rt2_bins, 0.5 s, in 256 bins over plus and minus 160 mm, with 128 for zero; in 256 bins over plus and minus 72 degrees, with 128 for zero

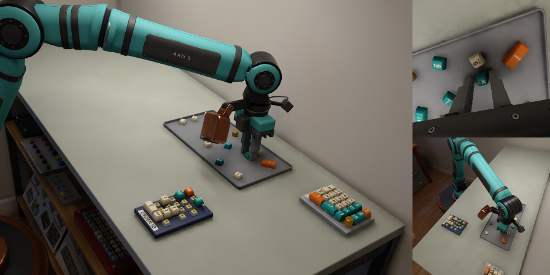R 776 -345 18, 0 0 -100, 2 -100 0, 26. Camera 138 -1164 658, 45 73 -51, 87 -48 8

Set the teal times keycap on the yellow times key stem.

0 128 128 137 128 128 128 255
